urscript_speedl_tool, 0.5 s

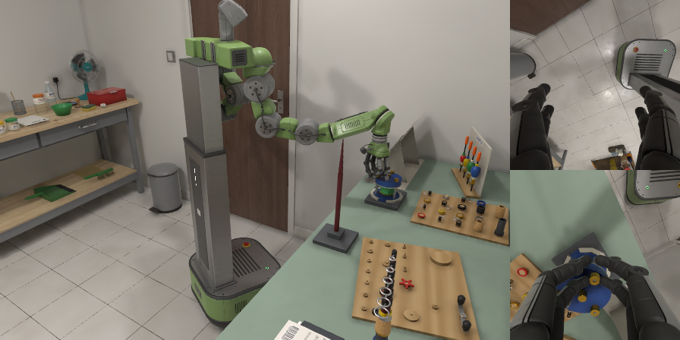R 496 692 1458, 0 100 0, -43 0 90, 4, tips 18 -12 145, 18 8 145, -18 14 146, -18 -16 147. L -348 696 2165, 0 100 0, 48 0 -88, 126, tips 18 74 147, 18 -74 147, -18 -74 147, -18 74 147. Base. Camera 820, -1 41 91, 100 3 0

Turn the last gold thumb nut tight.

speedl(in_tool([0.000, 0.000, 0.000, 0.00, 0.00, 0.00]), a=5) # right
rq_move(252) # right
set_thumb([0.000, 0.000, 0.002]) # right
set_index([0.000, 0.000, 0.002]) # right
set_middle([0.000, 0.000, 0.002]) # right
set_ring([0.000, 0.000, 0.002]) # right
speedl(in_tool([0.000, 0.000, 0.000, 0.00, 0.00, 0.00]), a=5) # left
rq_move(0) # left
set_thumb([0.000, 0.000, 0.000]) # left
set_index([0.000, 0.000, 0.000]) # left
set_middle([0.000, 0.000, 0.000]) # left
set_ring([0.000, 0.000, 0.000]) # left
set_base([0.000, 0.000, 0.000])
